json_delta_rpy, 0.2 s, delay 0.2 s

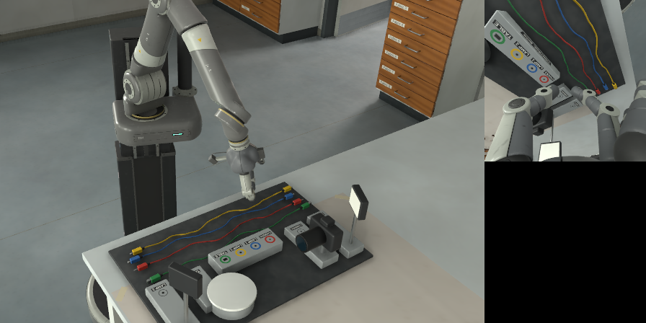R 465 274 189, 2 24 -97, -95 30 6, 22, tips 0 -24 176, 30 125 157, 0 21 178, -30 125 157. Base. Camera 1839 -154 1285, -79 23 -57, 25 97 4

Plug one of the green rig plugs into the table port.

{"arm": {"position": {"x": 2.7, "y": -12.3, "z": 5.4}, "rotation": {"roll": -2.2, "pitch": -0.7, "yaw": 6.6}}}
